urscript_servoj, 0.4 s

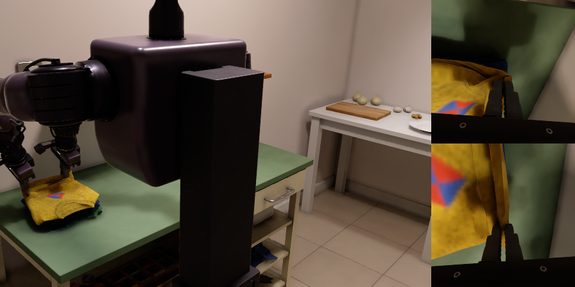R joints 82 0 -118 43 -54 -6 48, 681 -74 878, 37 -10 -92, 93 3 37, 6. L joints 81 17 -113 57 -36 2 46, 679 68 878, 37 -28 -89, 93 7 36, 3. Torso joints 809. Base. Camera -634 586 1492, 64 -69 -33, -72 -69 4
servoj([1.4351, -0.0008, -2.0660, 0.7453, -0.9464, -0.1037, 0.8403]) # right
rq_move(242) # right
servoj([1.4114, 0.2989, -1.9720, 0.9969, -0.6256, 0.0431, 0.8024]) # left
rq_move(248) # left
set_torso([0.809])
set_base([0.000, 0.000, 0.0000])

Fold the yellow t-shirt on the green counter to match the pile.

servoj([1.5036, 0.0796, -2.0212, 0.9347, -1.0196, -0.1480, 0.9047]) # right
rq_move(244) # right
servoj([1.4636, 0.3746, -1.9427, 1.1475, -0.6871, 0.0077, 0.8430]) # left
rq_move(255) # left
set_base([0.000, 0.000, 0.0003])
